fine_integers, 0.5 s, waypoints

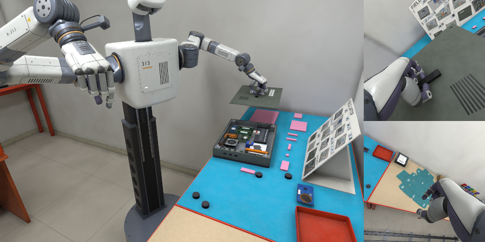R 460 -340 456, 0 0 -100, 98 18 0, 15, tips 15 25 125, 15 68 125, 6 43 74, -10 41 66, -22 39 60. L 212 621 187, 0 0 -100, -91 -42 0, 5, tips 19 -32 107, 19 -60 109, 6 -45 63, -10 -43 56, -22 -42 51. Base. Camera 991 -495 628, -74 53 -41, 60 80 -5
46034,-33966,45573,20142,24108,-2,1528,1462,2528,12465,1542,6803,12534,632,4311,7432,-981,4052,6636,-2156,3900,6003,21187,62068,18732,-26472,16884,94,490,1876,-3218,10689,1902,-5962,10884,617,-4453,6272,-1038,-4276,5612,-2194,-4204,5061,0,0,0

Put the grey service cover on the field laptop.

46037,-33971,45626,20140,24110,4,1520,1469,2581,12480,1497,6768,12547,627,4322,7454,-982,4055,6649,-2139,3898,5953,21608,47888,8152,-26864,16273,7,0,1990,-4828,9754,2147,-4285,9775,618,-4455,6263,-1059,-4299,5614,-2136,-4157,5097,-1,-2,3
